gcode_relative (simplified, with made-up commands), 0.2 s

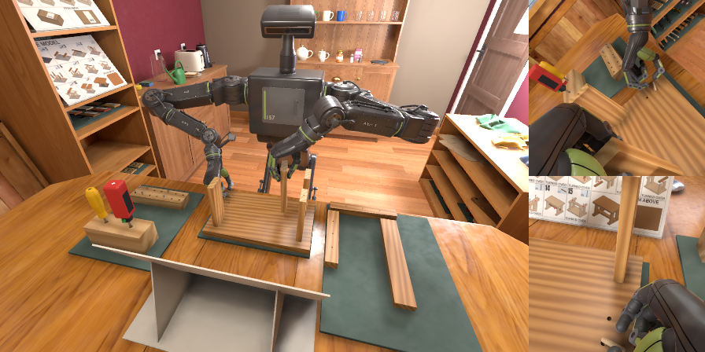R 357 -146 817, 5 51 -86, 99 -11 -1, 7, tips 17 31 106, 18 63 108, 6 43 74, -10 40 66, -21 39 59. L 430 68 982, 8 0 -100, -1 100 0, 11, tips 17 -33 124, 22 -60 126, 4 -59 126, -12 -57 122, -28 -54 109. Base. Camera 1055 164 1397, -81 -20 -56, -24 97 0

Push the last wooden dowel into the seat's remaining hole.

T1 G91 G1 X0.9 Y-0.4 Z-2.1 A0.0 B0.0 C0.0 S6.9
T2 G91 G1 X0.0 Y0.0 Z0.0 A0.0 B0.0 C0.0 S0.0
